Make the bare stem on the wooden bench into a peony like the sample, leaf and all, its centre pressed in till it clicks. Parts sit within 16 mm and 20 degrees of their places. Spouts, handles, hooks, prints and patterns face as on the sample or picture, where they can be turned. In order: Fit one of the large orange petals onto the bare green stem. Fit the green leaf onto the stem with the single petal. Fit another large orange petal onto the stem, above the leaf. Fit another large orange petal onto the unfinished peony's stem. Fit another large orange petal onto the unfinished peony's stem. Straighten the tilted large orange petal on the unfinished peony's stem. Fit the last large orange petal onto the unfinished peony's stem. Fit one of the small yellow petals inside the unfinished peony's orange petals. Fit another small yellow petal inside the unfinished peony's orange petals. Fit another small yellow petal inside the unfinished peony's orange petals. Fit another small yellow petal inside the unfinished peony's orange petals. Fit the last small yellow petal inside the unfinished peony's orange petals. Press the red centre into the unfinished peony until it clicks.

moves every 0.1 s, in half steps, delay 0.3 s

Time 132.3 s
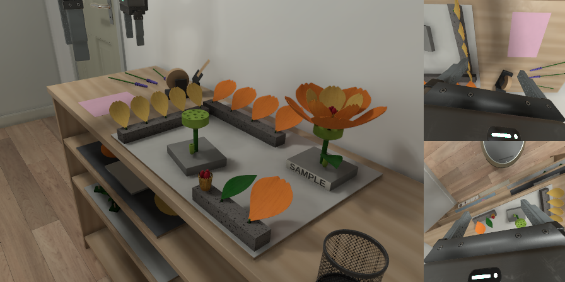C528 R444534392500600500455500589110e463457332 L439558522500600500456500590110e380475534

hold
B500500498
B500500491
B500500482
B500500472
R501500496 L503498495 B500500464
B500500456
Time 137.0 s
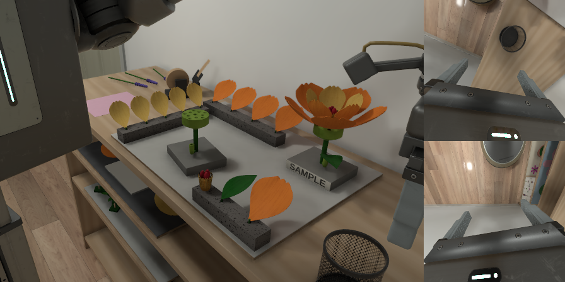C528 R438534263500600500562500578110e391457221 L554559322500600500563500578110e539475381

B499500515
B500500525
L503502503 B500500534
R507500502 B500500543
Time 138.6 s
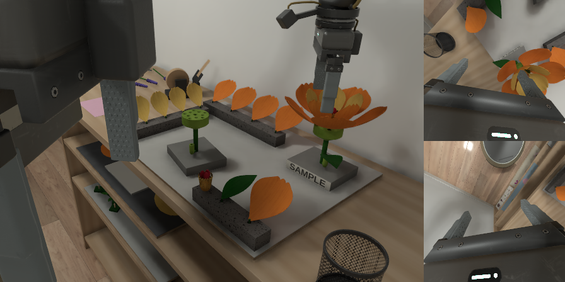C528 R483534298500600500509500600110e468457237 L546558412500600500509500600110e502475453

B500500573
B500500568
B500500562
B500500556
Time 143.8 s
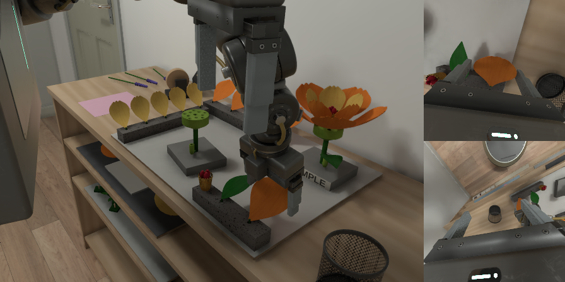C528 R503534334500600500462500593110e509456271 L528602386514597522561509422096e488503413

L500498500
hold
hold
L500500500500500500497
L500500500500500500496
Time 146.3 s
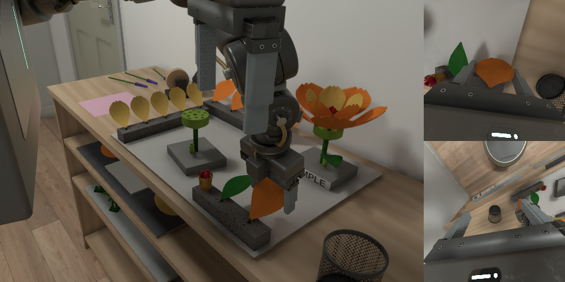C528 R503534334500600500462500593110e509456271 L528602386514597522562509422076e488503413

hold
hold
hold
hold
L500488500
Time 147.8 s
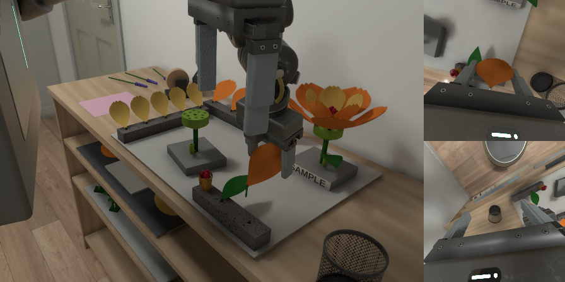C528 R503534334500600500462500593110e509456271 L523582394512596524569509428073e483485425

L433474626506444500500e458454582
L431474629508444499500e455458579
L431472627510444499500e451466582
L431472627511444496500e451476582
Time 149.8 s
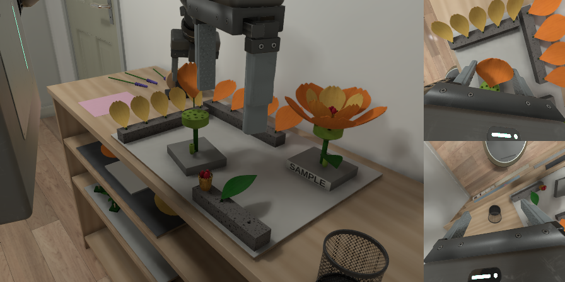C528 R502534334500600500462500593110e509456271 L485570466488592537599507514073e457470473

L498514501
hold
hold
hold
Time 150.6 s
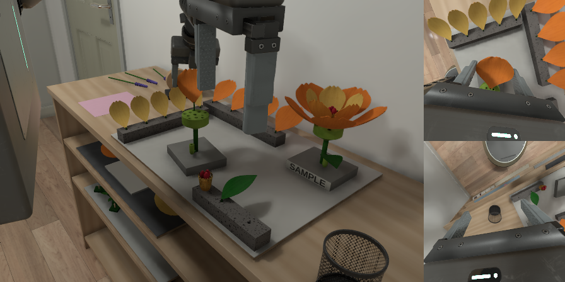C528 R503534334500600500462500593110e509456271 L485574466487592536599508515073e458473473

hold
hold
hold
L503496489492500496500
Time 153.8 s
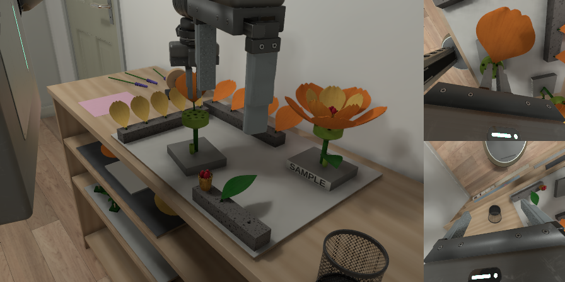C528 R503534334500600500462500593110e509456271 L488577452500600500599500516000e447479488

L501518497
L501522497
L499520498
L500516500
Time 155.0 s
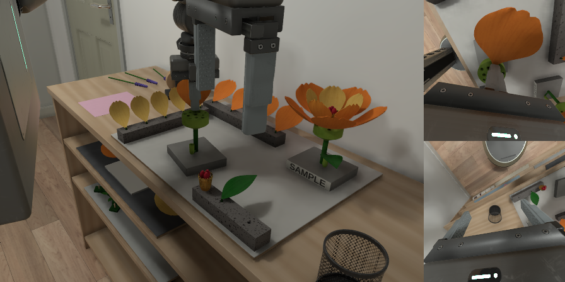C528 R502534334500600500462500593110e509456271 L488584451500600501599500516000e450483488

L499464498e487478498
Le496492499
hold
hold
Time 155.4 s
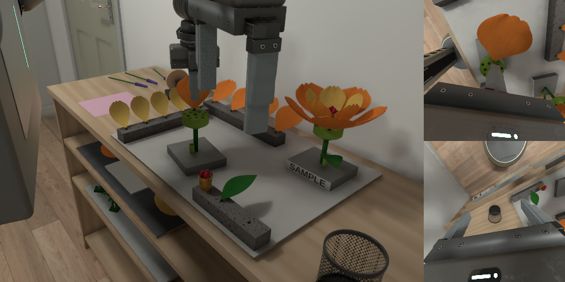C528 R502534334500600500462500593110e509456271 L488575451500600500599500516000e446477487

hold
hold
L497498499
L499498498
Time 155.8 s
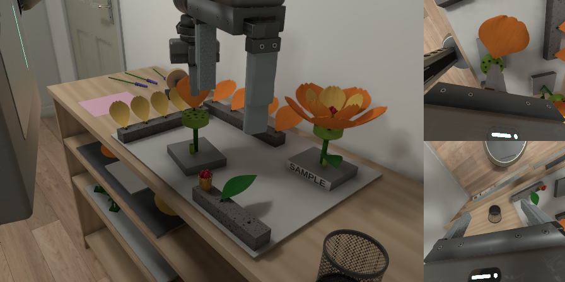C528 R503534335500600500462500593110e509456271 L488575451500600500599500516000e447477487

hold
hold
hold
hold
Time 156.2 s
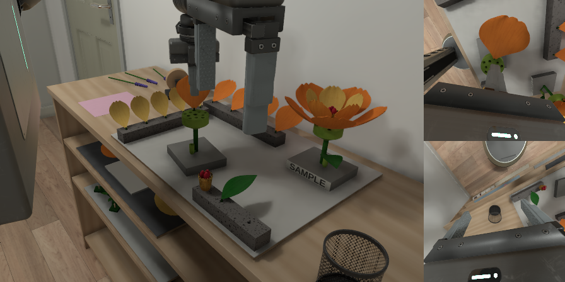C528 R502534334500600500462500593110e509456271 L488574451500600500599500516000e447477487

L499486498500500500540
L501474496500500500540
L506470485500500500540
L513478468500504500540
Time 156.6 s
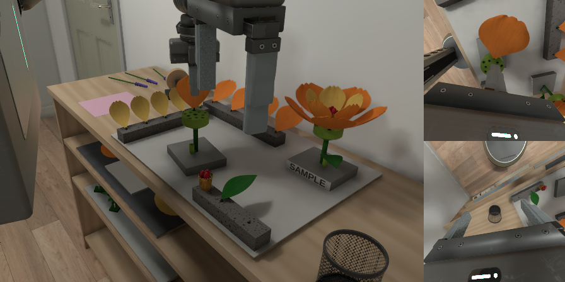C528 R502534334500600500462500593110e509456271 L488574451500600500599500516000e447477487

L527500442500520500500
L538526420500536500500e569506441
L545548403500554500500e587522426
L548558393500568500500e590530417
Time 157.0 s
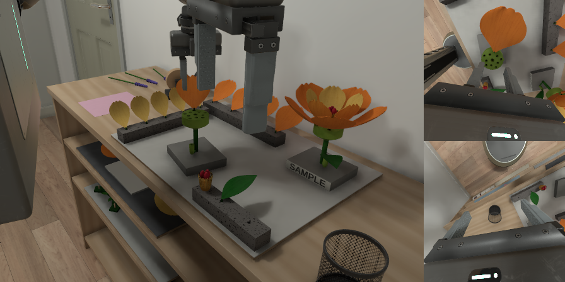C528 R502534335500600500462500593110e509455271 L490570445500600500599500511055e449474483

L549562389498574501500e590536409
L549562389498576501500
L548560391499576498500
L548560393499572498500
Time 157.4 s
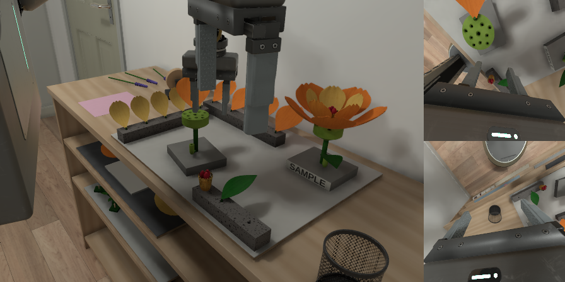C528 R503534334500600500462500593110e509456271 L500580425499600500595501469055e467479466

L542560406499560498500
L534558425499542498500
L520548458499522498500e524534452
L509536482
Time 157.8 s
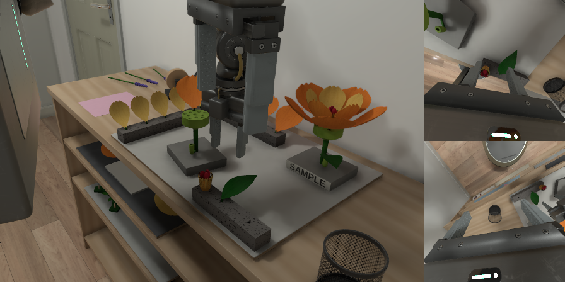C528 R502534334500600500462500593110e509455271 L508591406499600500573501431055e478485451

L502520499499502498500
L499508503
L499500503500500500500
hold
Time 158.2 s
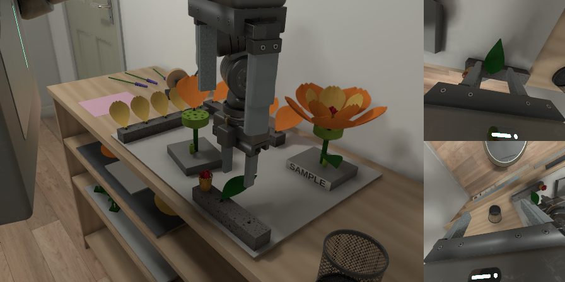C528 R503534334500600500462500593110e509455271 L512600398500600500562500422055e484493440

hold
L500512500
L500524500
L498532501
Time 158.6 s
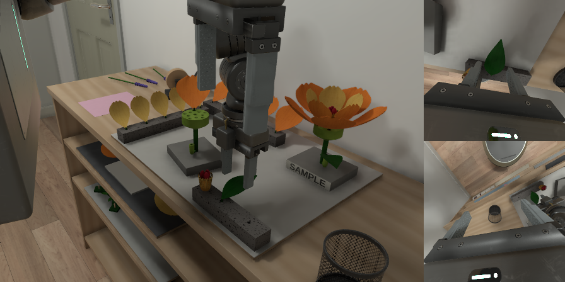C528 R503534334500600500462500593110e509455271 L512600398500600500562500421055e484494440

L500532500
L500520500
L499508498
hold
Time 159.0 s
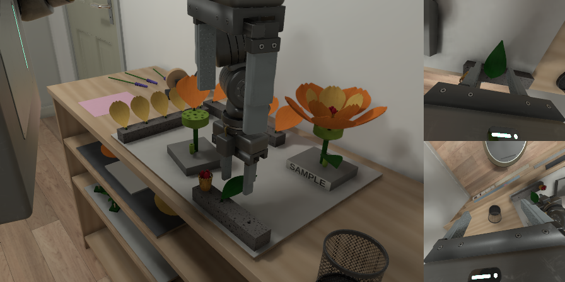C528 R503534334500600500462500593110e509455271 L512606398500600500562500422055e485498439

hold
hold
hold
L501500502
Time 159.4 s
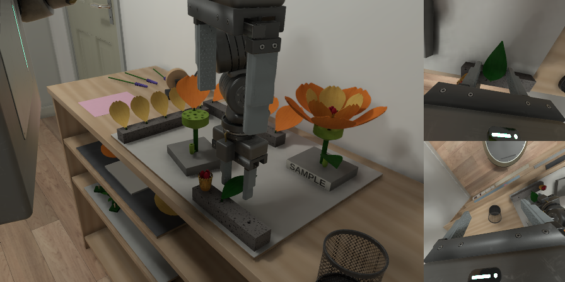C528 R502534334500600500462500593110e509455271 L512607398500600500562500422055e485499439

hold
L501500502
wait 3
L500500500500500500497
hold
hold
L500500500500500500497
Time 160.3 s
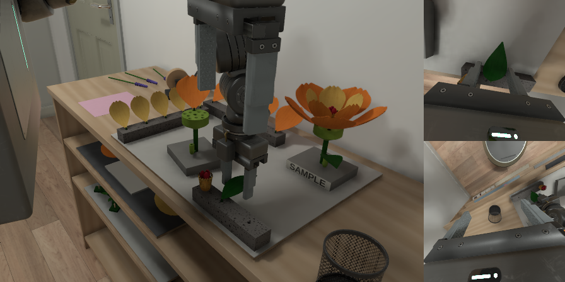C528 R503534334500600500462500593110e509455271 L512607398500600500562500422055e485499439

hold
L500500500500500500497
hold
L500500500500500500497
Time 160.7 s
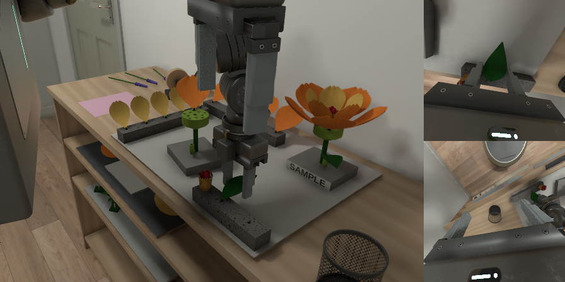C528 R503534334500600500462500593110e509455271 L512607398500600500562500422049e485499439

hold
hold
L498498501500500500497
hold
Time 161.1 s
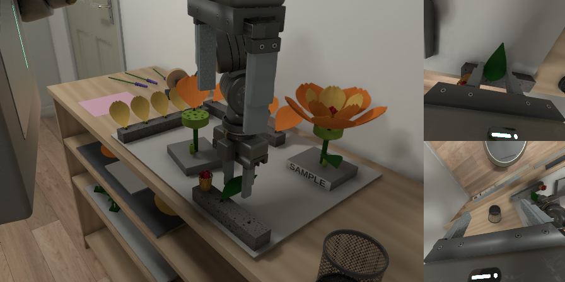C528 R503534334500600500462500593110e509455271 L512607398500600500562500422043e485499439

L500496500
L500496500500500500497
L500496500
hold
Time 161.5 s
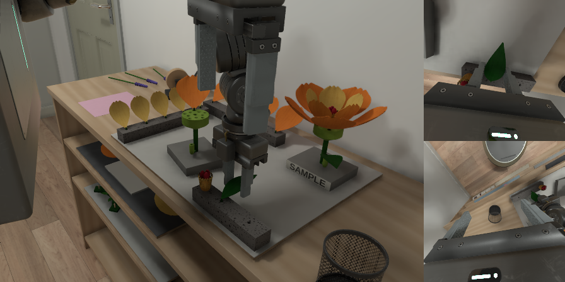C528 R503534334500600500462500593110e509455271 L512607398500600500562500422040e485499439

hold
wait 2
L500488500
L500476500
L500462500
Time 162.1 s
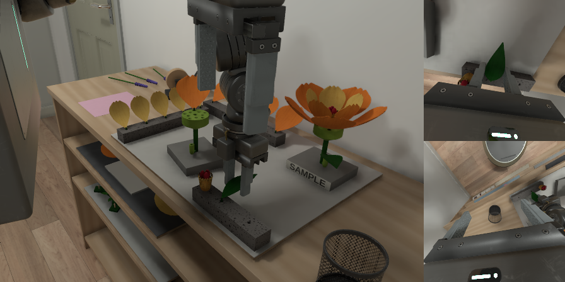C528 R503534334500600500462500593110e509455271 L512606398500600500562500422038e485498440

L498452501500502500500
L497438503500516500500
L494428506498536501500
L489436510498558501500
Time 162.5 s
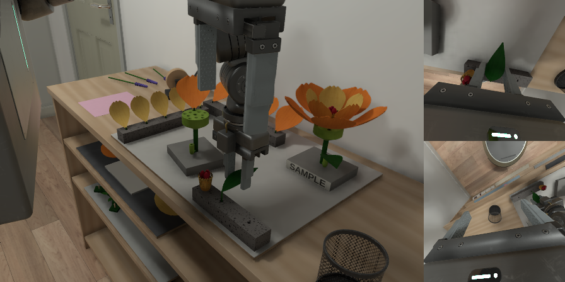C528 R503534334500600500462500593110e509455271 L512600398500600500562500421038e484494440

L484452514498574501500e476444510
L479466518498582501500e477452512
L476472523496584499500e475458519
L472480524496584499500e476466523
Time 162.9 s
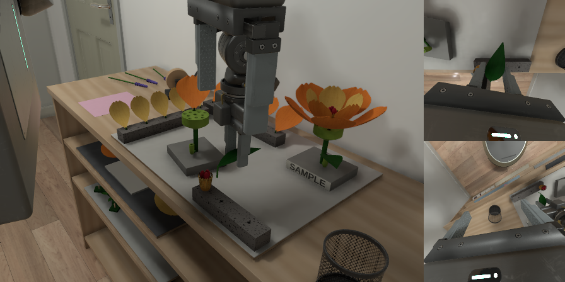C528 R503534334500600500462500593110e509455271 L510588400500600499537499407038e480485442

L471486527496584499500e477470525
L469492527496584499500e479476524
L468498530495584497500e480484528
L470502529497584497500e485502543
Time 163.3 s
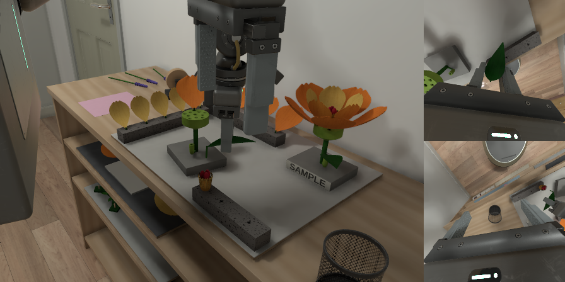C528 R503534334500600500462500593110e509455271 L505583405499600497474497404038e475475447

L468506530497584497500
L469508527495584497500e485510543
L469508527495584497500e484514547
L469508527496584495500
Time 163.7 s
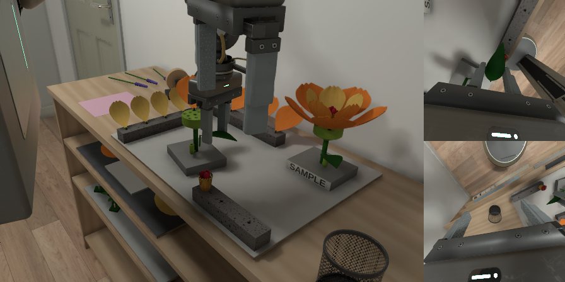C528 R502534334500600500462500593110e510455271 L498583410499600495425496433038e471474454

L468508530496586495500
L466510530496584495500e480516549
L463512534496580495500
L455520541497562497500e475528559
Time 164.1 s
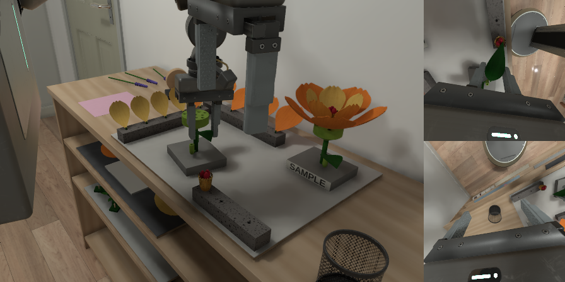C528 R503534334500600500462500593110e509455271 L493585415498600493402497478038e469476461

L453528548497538499500e473538564
L467530541497516499500e479544556
L487528532
L502518525
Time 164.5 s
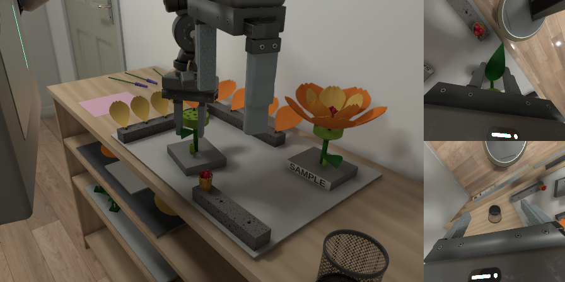C528 R503534334500600500462500593110e509456271 L484588424497600491404500528038e463481474

L508508523
L505500515
hold
hold
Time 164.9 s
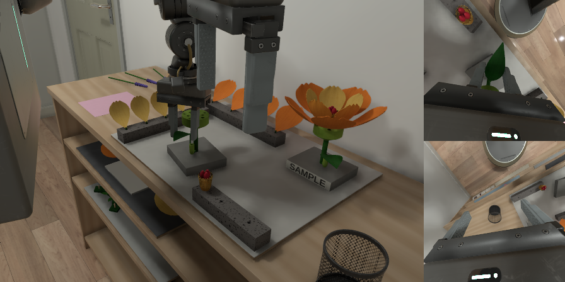C528 R503534334500600500462500593110e509455271 L483592429497600491405500530038e461486479

hold
hold
hold
hold
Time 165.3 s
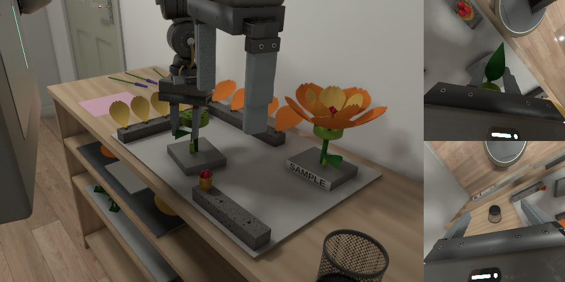C528 R502534334500600500462500593110e509455271 L483592430497600491405500530038e460486480

L501500497
hold
hold
hold
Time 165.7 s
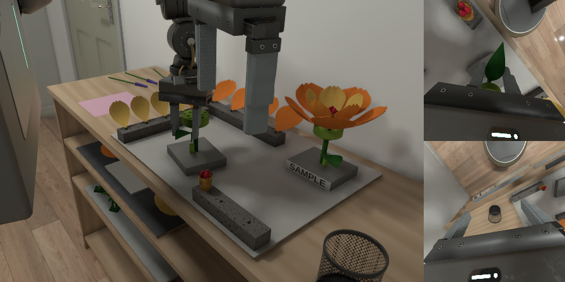C528 R503534334500600500462500593110e509455271 L483592430497600491405500530038e460486480

L499502498
L499506498500496500500
L499510498
L500512500
L500514500
L500514500e505520503
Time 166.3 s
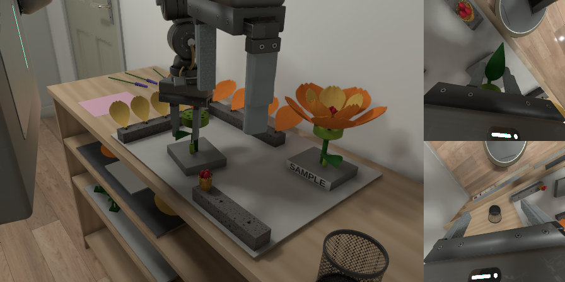C528 R502534334500600500462500593110e509455271 L483593430497600491404500529038e461487479

Le505516503
hold
hold
hold
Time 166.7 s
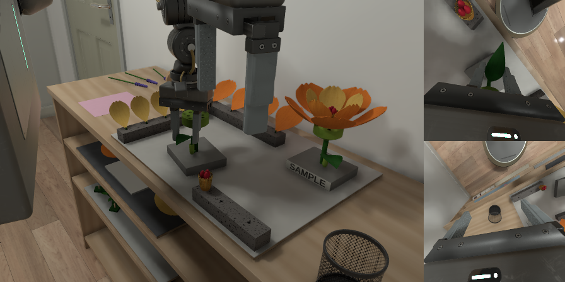C528 R503534334500600500462500593110e509455271 L483595430497600491404500528038e462489480

hold
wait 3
L501500502500500500540
L501500502500500500540
L501500502500500500540
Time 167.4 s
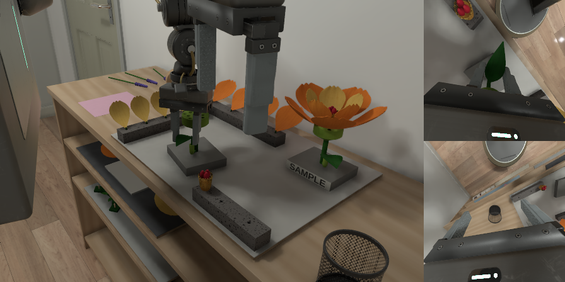C528 R502534334500600500462500593110e509455271 L483596430497600491404500528038e462490480

L498500501500500500535
hold
hold
hold
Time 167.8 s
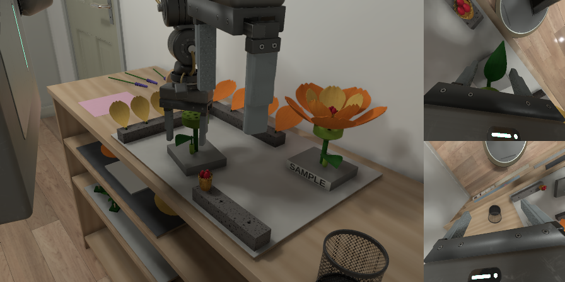C528 R503534334500600500462500593110e509455271 L483596430497600491404500528084e462490480

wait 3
L500494500
L501480502
L500464500
L499452498
L497460492506486500500
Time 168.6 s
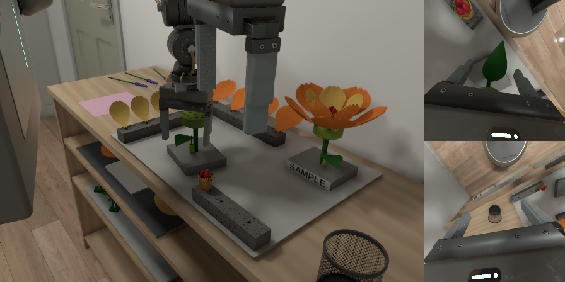C528 R503534334500600500462500593110e509455271 L483595430497600491404500528090e461489480

L495482485518464496500
L494506481527442493500
L496516482530430490500
L497518486531426485500e561492404
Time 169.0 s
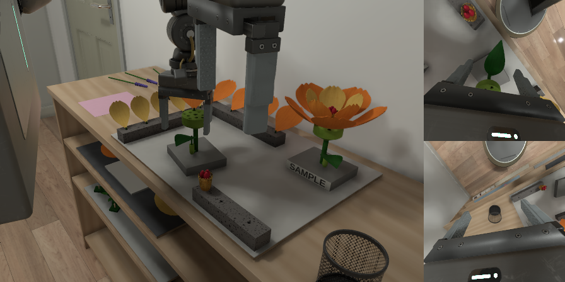C528 R502534335500600500462500593110e509455271 L483587429498600493403500522090e461483477

L497516491529426480500e557494394
L496516493528426476500e555500387
L497516492526426470500
L497518492525428466500
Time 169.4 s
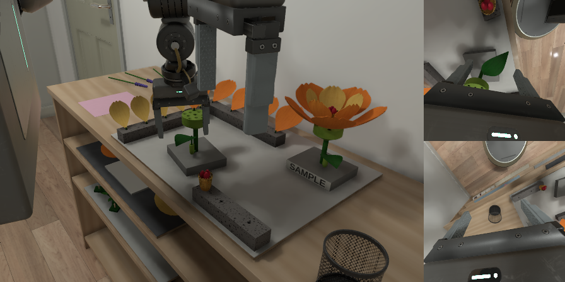C528 R503534334500600500462500593110e509456271 L482590426505599515403508477090e473481459

L497518492523430463500
L499520496523432461500
L501522502523432456500
L501522510518444460500
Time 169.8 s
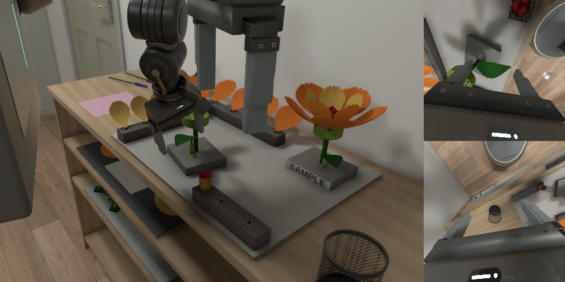C528 R502534334500600500462500593110e510455271 L482593425511594533425530441090e480483442

L503522514510466473500e510534448
L503516516504486488500
hold
L501502504
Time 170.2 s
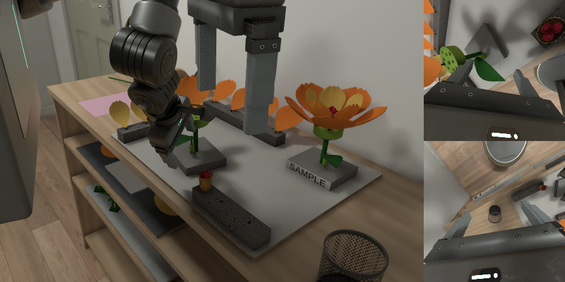C528 R503534334500600500462500593110e509455271 L482598426517583554471556423090e486493419

hold
L500500500
L501502502
L503510509
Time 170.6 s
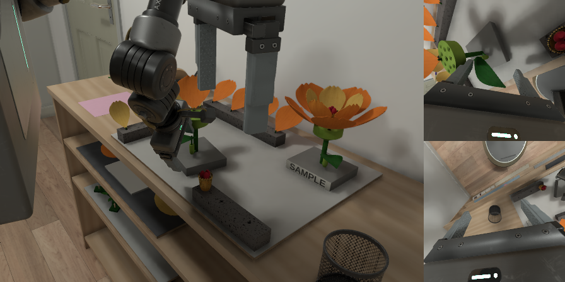C528 R503534335500600500462500593110e509455271 L482600427518581555475558422090e486494418

L506518517
L505522515
L503522508
L501520502
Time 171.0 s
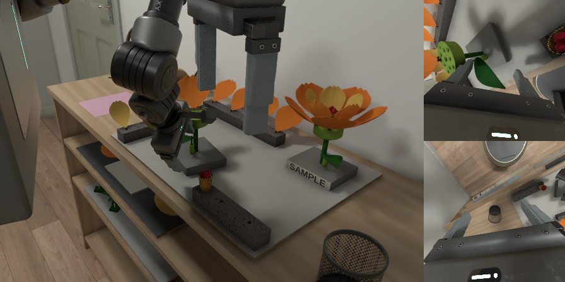C528 R502534334500600500462500593110e509456271 L483601428517581555475558422090e487495420

L499520498
L499520498
L500518500
L500518500
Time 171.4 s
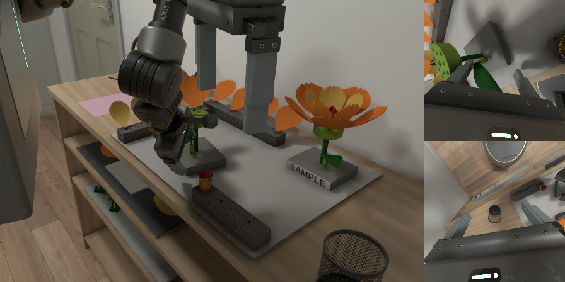C528 R502534334500600500462500593110e509455271 L483604430517581556475558423090e487498420

L499518498
L499516498
L499512498
L497512497
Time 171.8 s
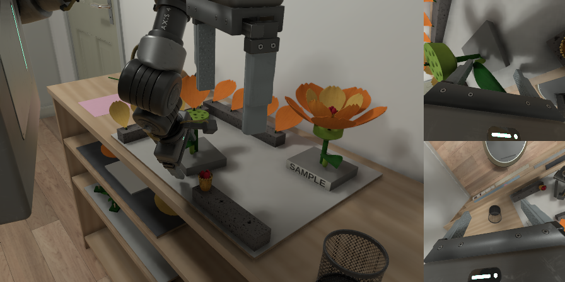C528 R502534334500600500462500593110e509456271 L483607430518580557476560423090e488501419

hold
L499500498
L499488496
L497474491
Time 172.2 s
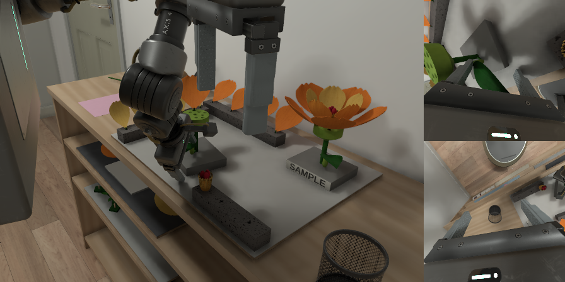C528 R502534334500600500462500593110e509456271 L483608430518580557476560424091e488503419

L493466485
L494476487
hold
hold
